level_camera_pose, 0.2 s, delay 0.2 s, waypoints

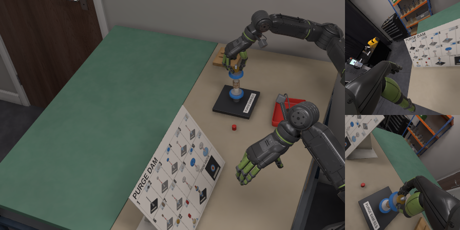R 120 1265 1507, 0 100 -1, -99 0 -11, 19, tips 14 26 124, 24 59 125, 7 62 125, -10 40 64, -21 40 58. L 131 1095 860, 0 100 0, 98 0 21, 96, tips 15 12 123, 21 -106 124, 4 -106 125, -13 -107 122, -28 -104 102. Base. Camera 1459, -7 70 71, 99 10 0
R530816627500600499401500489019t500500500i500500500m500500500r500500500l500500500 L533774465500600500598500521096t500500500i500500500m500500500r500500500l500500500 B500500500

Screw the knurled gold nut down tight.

R530816627500600499401500517004t503519494i498493497m499488495r500500495l501500497 L533774465500600500598500522096
